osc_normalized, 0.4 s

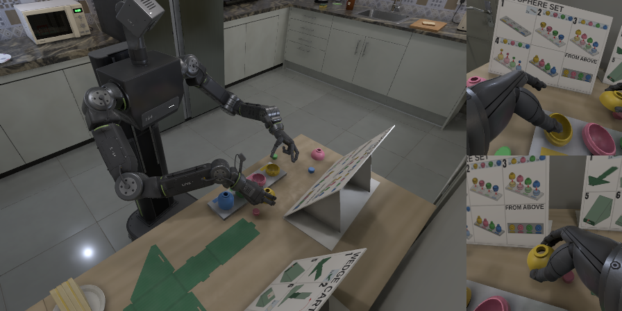R 643 8 70, 19 68 -71, 96 -27 1, 51, tips 13 8 104, 20 71 105, 5 73 105, -8 34 49, -18 34 44. L 595 206 85, 26 -74 -62, -94 -34 0, 75, tips 13 5 104, 20 -81 107, 5 -84 105, -9 -34 55, -18 -33 50. Base. Camera 938 -578 796, -46 61 -65, 79 61 0

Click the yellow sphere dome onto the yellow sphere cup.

[-0.075, 0.469, 0.045, -0.009, -0.001, 0.392, 0.11, 0.000, 0.000, 0.000, 0.000, 0.000, 0.000, 0.000, 0.000, 0.000, -0.006, 0.006, -0.004, 0.000, 0.000, 0.000, 0.079, 0.352, -0.036, -0.018, -0.018, 0.430, -0.88, 0.000, 0.000, 0.000, 0.000, 0.000, 0.000, 0.000, 0.000, 0.000, 0.000, 0.000, 0.000, 0.000, 0.000, 0.000, 0.000, 0.000, 0.000]
